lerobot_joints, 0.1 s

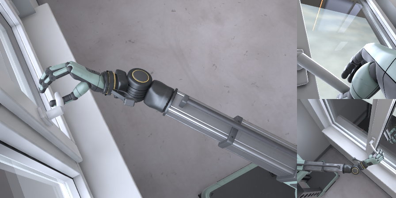R joints 53 97 165 153 119 -33 -62, 689 -621 1362, 99 8 -8, 11 -70 71, 29, tips 13 20 125, 21 64 125, 4 64 125, -12 65 122. Torso joints 691. Camera 602 -257 2090, -16 -31 -94, -89 46 0
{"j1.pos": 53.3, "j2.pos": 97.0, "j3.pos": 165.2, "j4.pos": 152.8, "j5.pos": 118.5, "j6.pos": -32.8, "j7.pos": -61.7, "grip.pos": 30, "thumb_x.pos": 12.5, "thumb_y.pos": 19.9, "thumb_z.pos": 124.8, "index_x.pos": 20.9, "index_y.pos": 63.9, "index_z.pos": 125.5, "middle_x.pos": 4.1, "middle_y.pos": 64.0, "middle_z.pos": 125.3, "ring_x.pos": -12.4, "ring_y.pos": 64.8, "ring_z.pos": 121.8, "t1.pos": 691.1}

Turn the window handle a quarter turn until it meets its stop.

{"j1.pos": 54.6, "j2.pos": 97.8, "j3.pos": 183.3, "j4.pos": 171.0, "j5.pos": 122.2, "j6.pos": -40.5, "j7.pos": -76.0, "grip.pos": 12, "thumb_x.pos": 15.6, "thumb_y.pos": 57.5, "thumb_z.pos": 115.1, "index_x.pos": 20.9, "index_y.pos": 64.1, "index_z.pos": 125.5, "middle_x.pos": 4.1, "middle_y.pos": 64.7, "middle_z.pos": 125.3, "ring_x.pos": -12.4, "ring_y.pos": 64.7, "ring_z.pos": 121.8, "t1.pos": 691.9}
